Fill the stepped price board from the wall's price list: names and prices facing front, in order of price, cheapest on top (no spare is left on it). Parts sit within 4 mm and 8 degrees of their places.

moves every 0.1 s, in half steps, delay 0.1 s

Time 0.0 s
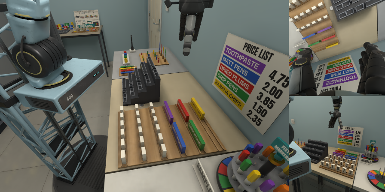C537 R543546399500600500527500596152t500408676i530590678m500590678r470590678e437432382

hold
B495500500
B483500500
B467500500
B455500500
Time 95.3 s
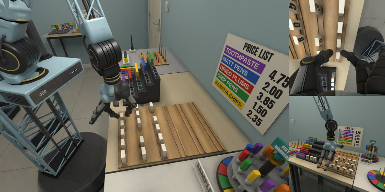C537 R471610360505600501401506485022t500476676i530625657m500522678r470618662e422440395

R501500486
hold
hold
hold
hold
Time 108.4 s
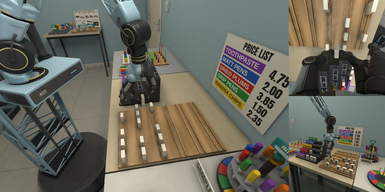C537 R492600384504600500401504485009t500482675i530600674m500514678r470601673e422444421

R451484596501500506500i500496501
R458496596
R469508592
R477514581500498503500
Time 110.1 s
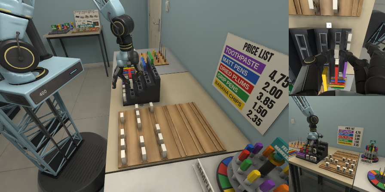C537 R477602417505600500401505487009t500482675i530594676m500514678r470598675e406440434

R500518500
R498514499
R498512499
R500510500
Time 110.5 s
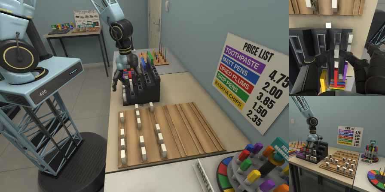C537 R477605417506600500401506487009t500482675i530594676m500514678r470598675e409441434

R500510500
R500508500
hold
hold
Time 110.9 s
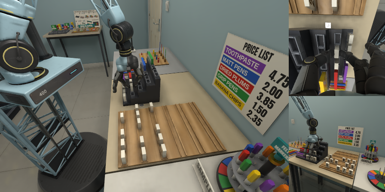C537 R477607417506600500401506487009t500482675i530594676m500514678r470598675e411442434

hold
R498500499t500504499m500493498
Rt500501500m500499500
R497500500t500499500m500501500
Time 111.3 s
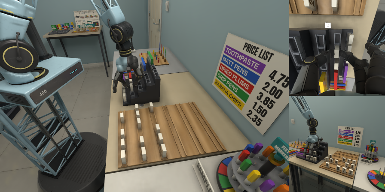C537 R477607417506600501401506487010t500482675i530594676m500515678r470598675e411442434

hold
Rt500499499m500500499
Rt500498500i500502499m500501500r500502499
R498498499t500495500i500504498m500504500r500503498
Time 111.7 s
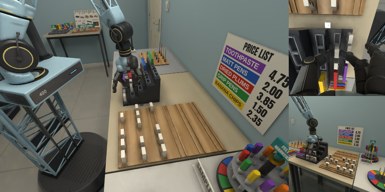C537 R477607417506600501401506487013t500481675i530594676m500517678r470598675e410442434

R498494499t500495500
R498484499t500495500r500502499
R501474496
R504468478t500499501i500509496m500501500r500508495
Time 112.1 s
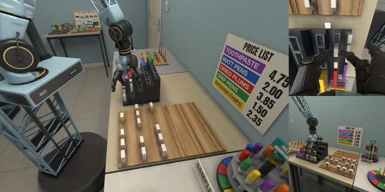C537 R476605417506600501401506487021t500476675i530597674m500520678r470601674e409441433

R508468453t500501501i500517491m500501500r500515490
R511480427i500516490r500515490
R514492407i500515490m500501500r500515489
R519506401500498500500i500512491r500510492
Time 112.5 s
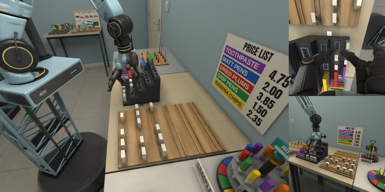C537 R478600405506600501401506487022t500476676i530613666m500521678r470615665e407438428

R522516400r500507494
R525526406i500505496
R526532411r500502498
R525532423499498502500i500502498
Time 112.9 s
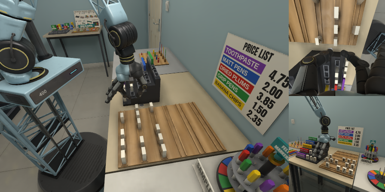C537 R483604384505600501401506486022t500476676i530623658m500522678r470624658e418441419

R523530434
R516524454
R511516470
R504506485
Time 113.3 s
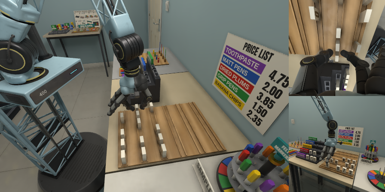C537 R487610371504600501401504485022t500476676i530624657m500522678r470624657e429447413

hold
hold
hold
hold
hold
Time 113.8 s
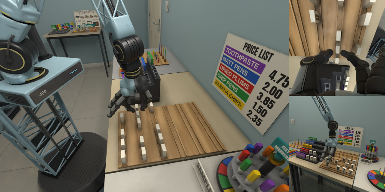C537 R488610370505600501401505485022t500476676i530625657m500522678r470624657e431447412

hold
R500510500
R500522500501500498500
R500528500
R498526499
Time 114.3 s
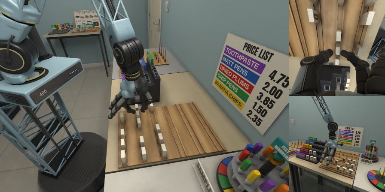C537 R488613370505600501401505485022t500476676i530625657m500522678r470624657e432448411

R499520502
R500512500
R500506500
hold
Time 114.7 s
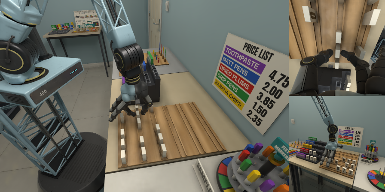C537 R488617370505600501401505485022t500476676i530625657m500522678r470624657e436450410

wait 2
Rt500504500m500496500
Rt500505500m500495500
Rt500505500m500495500
Rt500505500m500495500
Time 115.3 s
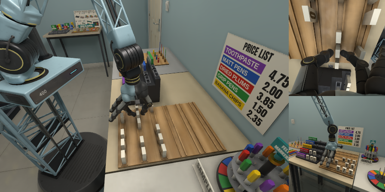C537 R488617370505600501401506485017t500479676i530625657m500519678r470624657e436450410

Rt500505500m500495500
Rt500501499m500498499
Rt500504498i500498502m500493497r500498502
Rt500507497i500493506m500487495r500494505
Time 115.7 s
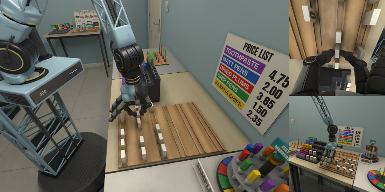C537 R488617370505600501401506485011t500482676i530625657m500517679r470624657e436450410

Rt500509496m500485493r500493506
Ri500492506r500492506
R500492500t500509496i500492506m500485494r500492506
R500478500t500509497i500492506r500492506
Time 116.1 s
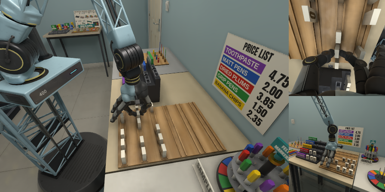C537 R488617370505600501401505485009t500483675i530618662m500515678r470618662e436450410

R498454506i500492505r500492505
R493428515i500492505r500492505
R486422535499500502500i500492505r500492505
R479434560499500504500i500492505r500492505
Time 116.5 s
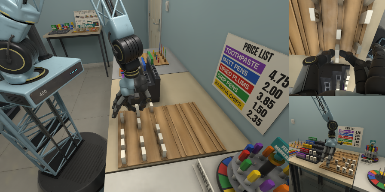C537 R487608372506600501401506485009t500483675i530608669m500515678r470608669e428445412

R476456583i500492505r500492505e433472534
R475478600499500504500i500493504r500493504e445480535
R476494603499500504500
R481504596499498504500
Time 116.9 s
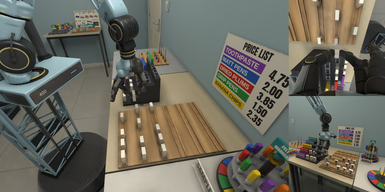C537 R482597389504600501401504485009t500483675i530599675m500515678r470599675e413439420

R487508579
R491506554500500503500
R495504529
R499502512
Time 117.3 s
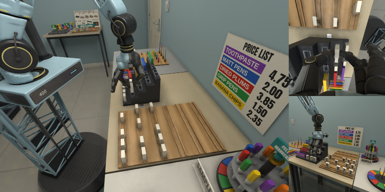C537 R479598406501600499401501485009t500483675i530597676m500515678r470597676e409439428

hold
hold
hold
hold
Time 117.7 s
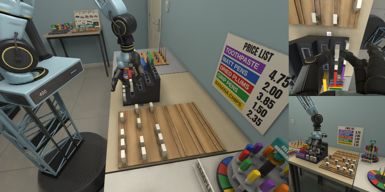C537 R479599407501600500401501485009t500483675i530597676m500515678r470597676e409439428

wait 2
R499510502504500495500
R497520500506500492500
R497522498503500492500
R498518499
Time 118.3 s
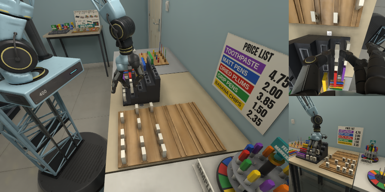C537 R479602407505600502401505485009t500483675i530597676m500515678r470597676e410439426

R499516502
R500514500
R500514500
R499512502
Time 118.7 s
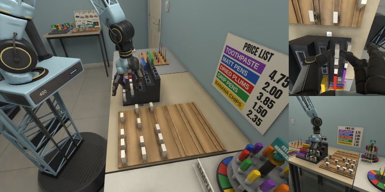C537 R479605407505600502401506485009t500483675i530597676m500515678r470597676e412440426

R500510500
R501508498
hold
hold
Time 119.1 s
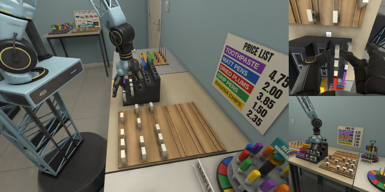C537 R479607407505600502401506485009t500483675i530597676m500515678r470597676e414441426

hold
R497500500t500504498m500492497
Rt500501500m500499500
Rt500499500m500501500
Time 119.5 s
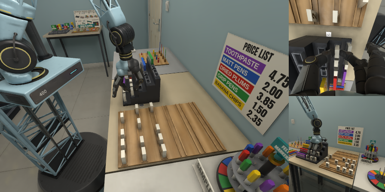C537 R478607407505600502401506485009t500483675i530597676m500516678r470597676e414441426

R498500499t500499500
Rt500499500m500501500
Rt500498500
R500498500t500495500m500504500
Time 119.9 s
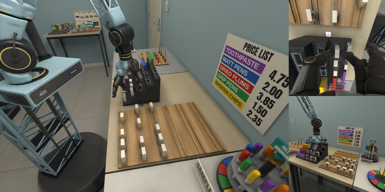C537 R478607407506600502401506485013t500481676i530597676m500518678r470597676e414441426

R498494499
R498482499
R501472496t500496500
R504466478t500499500i500511494r500511494
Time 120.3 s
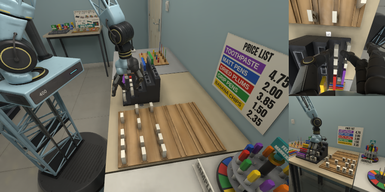C537 R478605407506600502401506485020t500477676i530597676m500521678r470597676e413440426

R509468456i500516490r500516490
R525486438i500516490r500516490
R543508432i500515490r500515489
R567528440i500513490r500513490
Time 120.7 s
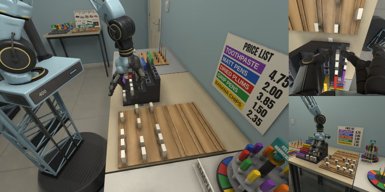C537 R482600397506600503401506485022t500476676i530612667m500521678r470612667e411438422

R583536453497500500500i500510492r500510492
R584536464r500506495
R574532477
R554522483i500501499
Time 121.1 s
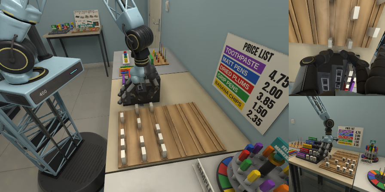C537 R499608388504600501401505485022t500476676i530624658m500521678r470623658e428448421

R531514489r500501499
R514506495
hold
hold
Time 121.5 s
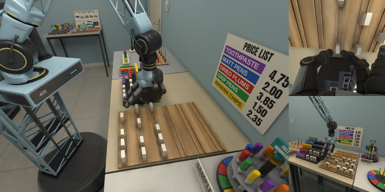C537 R505610385505600501401505485022t500476676i530624657m500521678r470624657e436453421

hold
hold
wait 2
R500510500
R499522502497500500500
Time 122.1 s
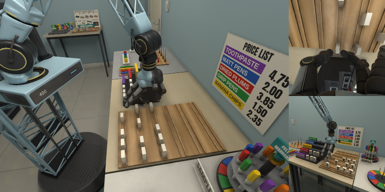C537 R505610385505600501401505485022t500476676i530625657m500521678r470625657e435453421

R500528500
R500526503
R500518500
R498512499
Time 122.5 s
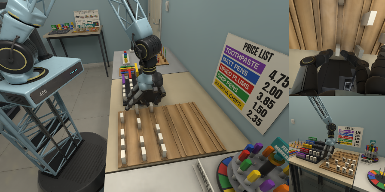C537 R505615386505600500401505485022t500476676i530625657m500521678r470625657e439455422

R500506500
hold
hold
hold
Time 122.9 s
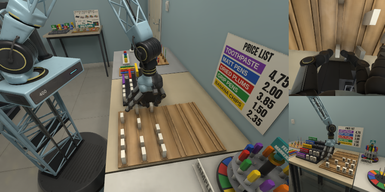C537 R505617386505600500401505485022t500476676i530625657m500521678r470625657e440456422

Rt500503500m500496499
Rt500504500m500494499
Rt500504500m500495500
Rt500504500m500496500
Rt500504500m500496500
Rt500504500m500499500
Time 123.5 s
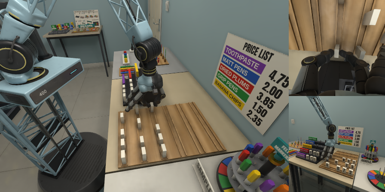C537 R505617386505600500401505485013t500480676i530625657m500517678r470625657e440456421

Rt500502499i500499501m500495498r500499501
Rt500505498i500495505m500489496r500495505
Rt500508496i500493506m500484493r500493506
Ri500492507r500493506
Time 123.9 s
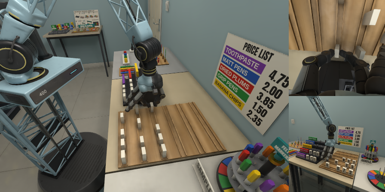C537 R505617386505600500401505485011t500482676i530624658m500516678r470624658e440456421

R498492499t500509497i500490507m500485494r500492506
R500480500i500493505r500492506
R498458503i500494504r500492506
R492434507i500492505r500492505
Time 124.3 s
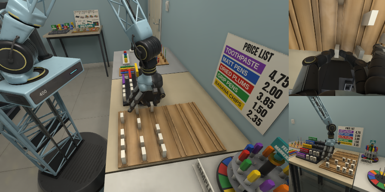C537 R505615386505600500401505485009t500482675i530611668m500515678r470614665e439455422

R480414512r500492505
R466408521500500503500r500493504
R458418538i500496502r500492504
R453436557499500504500
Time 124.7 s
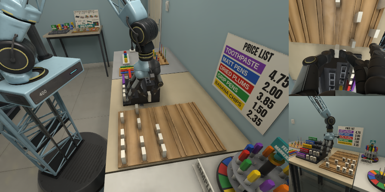C537 R501598388505600500401505485009t500483675i530604672m500515678r470605671e424446423

R457458575i500496502r500494503
R466478593499500504500i500496502r500494502
R474494602499500504500
R480504606
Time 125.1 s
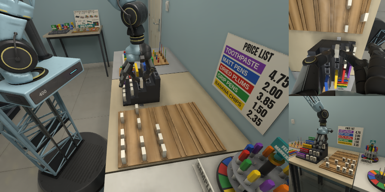C537 R492588404503600500401503485009t500483675i530600674m500515678r470597675e409439427

R484508599500500503500i500498501
R487506589500500503500
R490506568
R493504545e493506522
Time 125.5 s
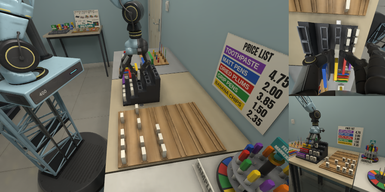C537 R488589425501600499401501485009t500483675i530598675m500515678r470594676e404440436

R497502523e495506516
R498500509e499502507
R499500502502500501500
hold
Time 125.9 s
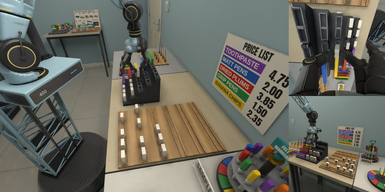C537 R487590432501600499401501485009t500483675i530597676m500515678r470594676e402441440

hold
hold
hold
hold
R498510499501500493500
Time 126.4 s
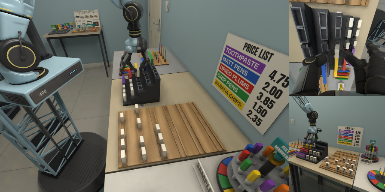C537 R487590432501600500401501485009t500483675i530597676m500515678r470594676e403441440

R494520498501500486500e486498505
R494522498e490504513
R497518498499500494500e501508516
R500516500e506506512
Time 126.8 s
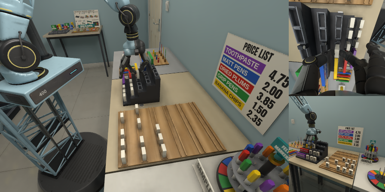C537 R486593432507600500401507485009t500483675i530597676m500515678r470594676e402441441

R500514500e509506507
R500514500e509506505
R500514500e508506503
R500510500e506504502
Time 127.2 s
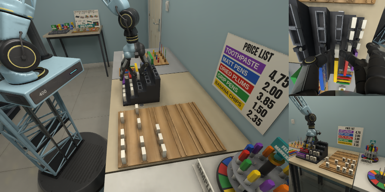C537 R487597432508600500401508485009t500483675i530597676m500515678r470594676e403442443

R500506500e506502502
R500504500e504502501
Re502500501
hold
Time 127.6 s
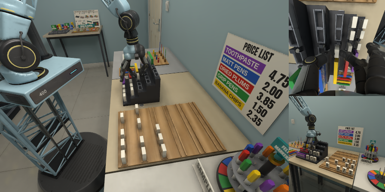C537 R487598432508600500401508485009t500483675i530597676m500515678r470594676e404443443

hold
Rt500506498i500499500m500489496
R498502499t500502499m500496499
Rt500499500i500501500m500501500
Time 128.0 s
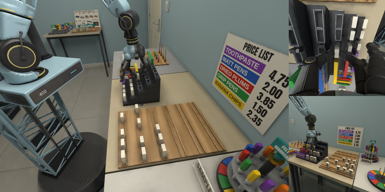C537 R486598432508600500401508485009t500483675i530597676m500515678r470594676e404443443

R498502499i500501500
R498502499t500499500m500501500
R498500499t500499500m500501500
R498498499t500497500i500503498m500504500r500504498
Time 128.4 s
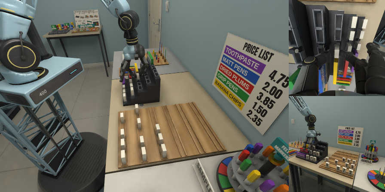C537 R486599432508600500401508485012t500481676i530598676m500517678r470594676e404443443

R500492500t500495500m500506500
R500482500t500496500i500507496m500504500r500508496
R501470496i500515491r500517491
R500460477i500516490r500518490
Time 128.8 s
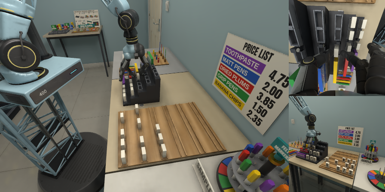C537 R486597432508600500401508485021t500477676i530601674m500521678r470598674e403442443

R503458454i500516489r500514491
R506472424i500512491r500512491
R508490402502500501500i500508493r500509493
R510508393i500505496r500507494
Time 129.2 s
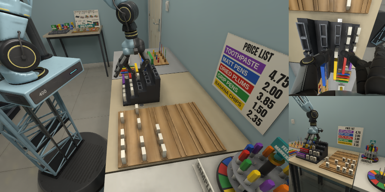C537 R487589422508600500401508485022t500476676i530620662m500521678r470617663e400438436

R509518391i500503497r500504497
R510524393499500502500i500505496
R508526395
R508528395i500503497
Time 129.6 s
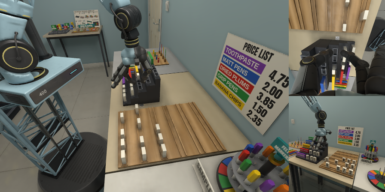C537 R489592399507600501401507485022t500476676i530622659m500521678r470625657e409439427

R508530395i500500499
R508528395
R508528395
R508528395500500500500i500501500
